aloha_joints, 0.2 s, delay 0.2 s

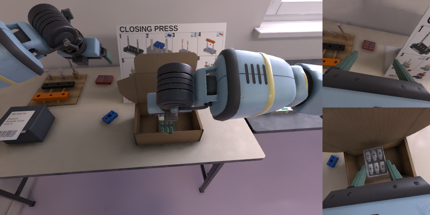R joints 124 17 -92 106 -120 85 85, 544 -6 104, 49 5 -87, 10 -99 1, 55. L joints 117 42 -74 89 -126 74 50, 715 259 182, 67 3 -75, 4 -100 0, 101. Torso joints 312. Base. Camera 223 3 462, 68 2 -73, 3 -100 0
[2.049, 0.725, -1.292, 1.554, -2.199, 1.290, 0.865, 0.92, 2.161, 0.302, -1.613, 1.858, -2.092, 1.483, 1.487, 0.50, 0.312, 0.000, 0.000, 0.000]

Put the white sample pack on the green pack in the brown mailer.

[1.950, 0.676, -1.346, 1.326, -2.239, 1.070, 0.786, 0.92, 2.162, 0.305, -1.613, 1.862, -2.092, 1.482, 1.489, 0.41, 0.312, 0.000, 0.000, 0.000]
